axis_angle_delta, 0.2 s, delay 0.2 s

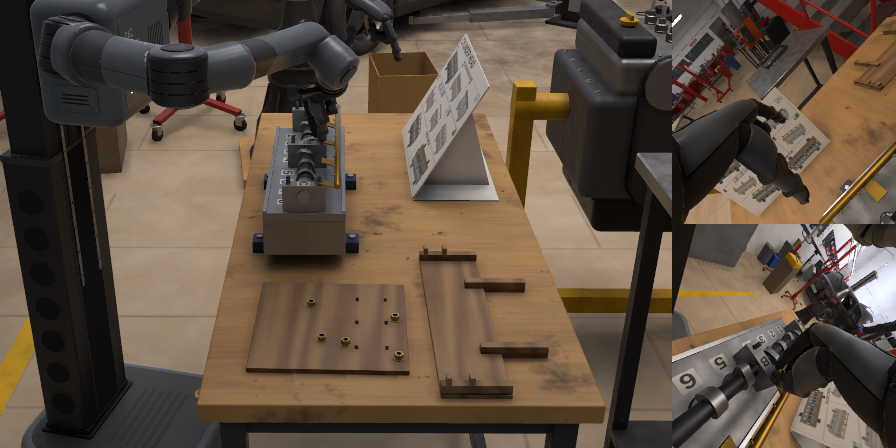R 473 62 192, 7 17 -98, -55 83 10, 4, tips 17 37 123, 24 57 124, 6 56 124, -14 43 56. L 541 239 315, 1 0 -100, -100 0 -1, 70, tips 17 13 122, 29 -105 124, 6 -43 74, -13 -40 66. Base. Camera 927 -1640 865, -22 87 -45, 97 24 0

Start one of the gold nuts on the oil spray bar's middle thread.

right position: -0.1 0.0 -0.5; rotation: -0.04 -0.01 -1.00 10.7; gripper: 0.0; thumb: 0.0 1.0 -0.3; index: 0.0 -0.5 -0.2; middle: 0.0 -0.5 -0.2; ring: 0.0 0.0 0.0
left position: 0.0 0.0 0.0; gripper: 7.0; thumb: 0.0 0.0 0.0; index: 0.0 0.0 0.0; middle: 0.0 0.0 0.0; ring: 0.0 0.0 -0.1
base: 0.0 0.0 0.0
